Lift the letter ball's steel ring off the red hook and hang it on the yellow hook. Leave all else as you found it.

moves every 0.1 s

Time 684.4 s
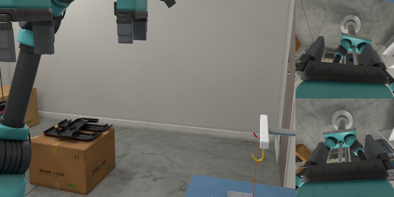C515 R448519399500600500467500406094 L491521487500600500467500406094

L500500500500500500460
L503503496500500499460
L508507491499500497460
L516512483498500494464
L523518476497500491500
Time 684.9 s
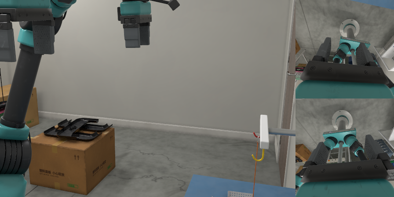C515 R448519399501600500467500406094 L496525481507600498467500406060

L528523469496500489500
L530524467496499488500
L531524466496499487500
L532524465496500487500
L532524465495500487500
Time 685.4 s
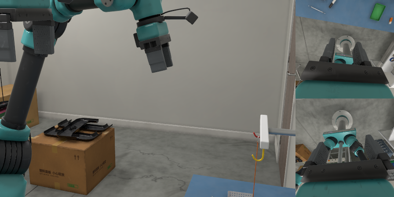C515 R448519399501600500467500406094 L512537463528596491468501405047

L532525465495500487500
L531524466495500487500
L531524466496500487500
L531524466496499487500
L531524466495499487500
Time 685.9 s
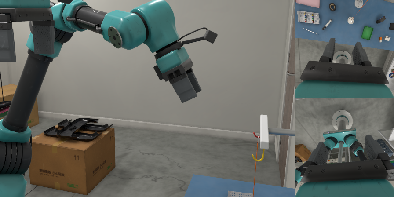C515 R448519399501600500467500406094 L529550445549586484469501405047

L532524466495500487500
L532524466496500487500
L530523467496500487500
L529522467495500488500
L524518473496500490500
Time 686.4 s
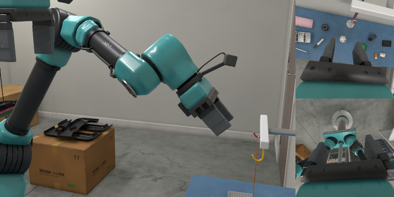C515 R448519399501600500467500406094 L545562427566572478469500405047

L518513480497500492500
L510507489498500495500
L504503496
hold
hold
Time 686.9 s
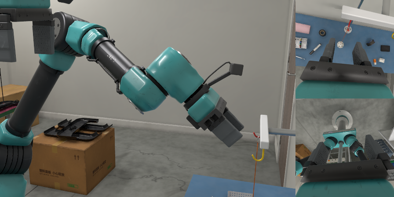C515 R448519399501600500467500406094 L548565423570567477469500405047

L501501499500500500490
L508504497
L516507494500500500485
L520508492
L518505492500500499496
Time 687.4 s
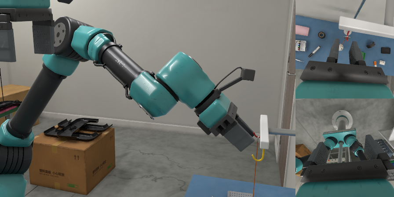C515 R448519399501600500467500406094 L555568420570567477469500405024

L515503494
L511501497500500500500
L506500498
hold
L500500500
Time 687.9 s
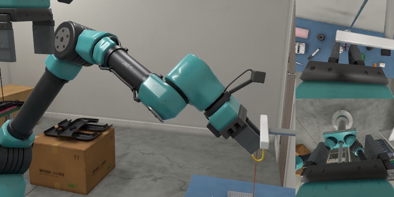C515 R448519399501600500467500406094 L559569419571567477469500405024

L500500500500500500486
L500500500
hold
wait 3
L500501500500500500490
hold
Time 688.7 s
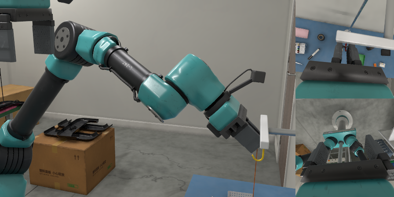C515 R448519399501600500467500406094 L559568419571567477469500405015

hold
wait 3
L500499500
L500498500500500501500
L500497501502500505500
L499497501504500510500
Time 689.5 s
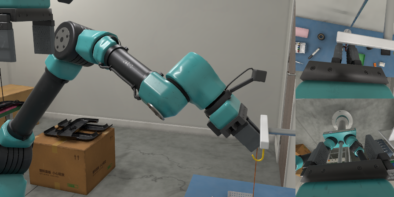C515 R448519399501600500467500406094 L559568419570568477469500405015

L498498500505500515500
L497499500505500517500
L496500500506500518500
L495498501506500518500
L495498501505500515500
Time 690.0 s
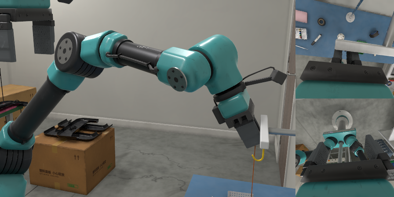C515 R448519399501600500467500406094 L557567419545588485469500405015

L495497502504500511500
L496496502
L496495502
L494494502
L493496502
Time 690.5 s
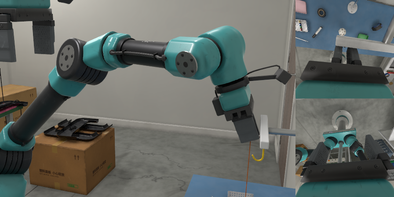C515 R448519399501600500467500406094 L555565420536593488468500405015

L492498503
L491499502
L489499498
L489500493
L490500487
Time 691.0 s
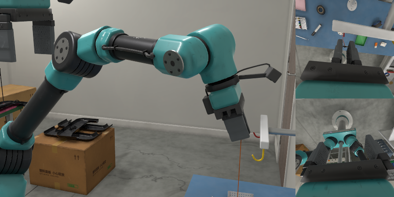C515 R448519399500600500467500406094 L549564419536593488468500405015

L490500481
L491501477
L492501478
L493500478
L493499477
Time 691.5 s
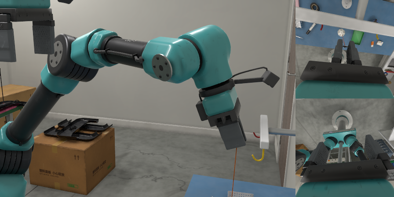C515 R448519399501600500467500406094 L544564408536593488469500405015

L494501477
L493501478
L494501477
L496500478
L498500480
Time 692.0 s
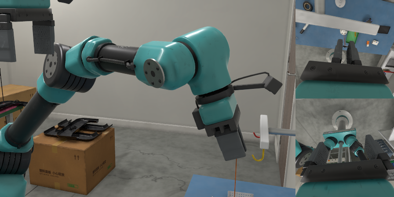C515 R448519399500600500467500406094 L541565396536593488469500405015

L500500485
L501500493
L501500498
hold
hold
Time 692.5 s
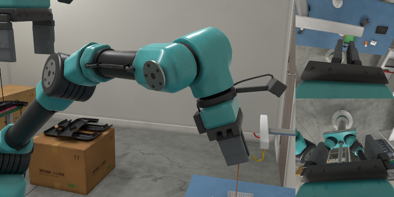C515 R448519399501600500467500406094 L541565392536593488468500405015

hold
hold
hold
hold
hold
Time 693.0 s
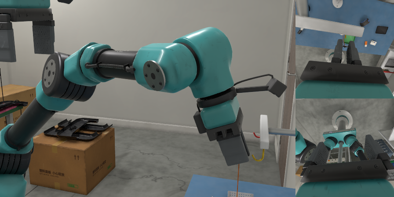C515 R448519399501600500467500406094 L541565392536593488469500405015

hold
hold
hold
hold
hold
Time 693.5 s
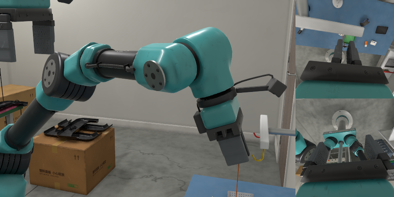C515 R448519399501600500467500406094 L541565392536593488469500405015

hold
hold
hold
hold
hold
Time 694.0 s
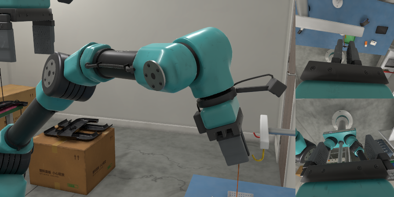C515 R448519399501600500467500406094 L541565392536593488469500405015

hold
hold
hold
hold
hold
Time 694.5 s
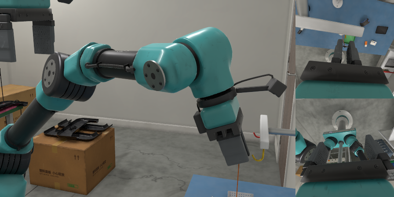C515 R448519399501600500467500406094 L541565392536593488469500405015

hold
hold
hold
hold
hold
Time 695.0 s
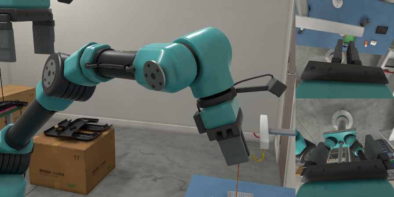C515 R448519399501600500467500406094 L541565392536593488469500405015

hold
hold
hold
hold
hold
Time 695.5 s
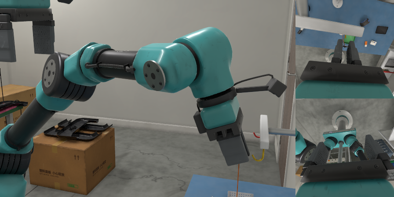C515 R448519399501600500467500406094 L541565392536593488469500405015

hold
hold
hold
hold
hold
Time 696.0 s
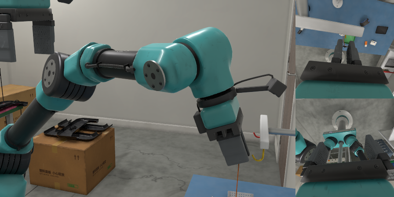C515 R448519399501600500467500406094 L541565392536593488469500405015

L502500500
L505500500500499500500
L506500500
L506500499
L506500499
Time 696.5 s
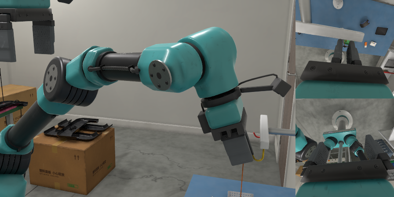C515 R448519399501600500467500406094 L543565392536593489469500405015

L506501500
L505501499
L504502499
L504503498
L504504499499500498500
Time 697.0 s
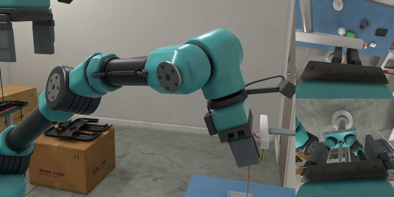C515 R448519399501600500467500406094 L546565392536593489469500405015

L504505498498500494500
L504502500497500489500
L504503499496500486500
L504501499494500484500
L504502499494500483500
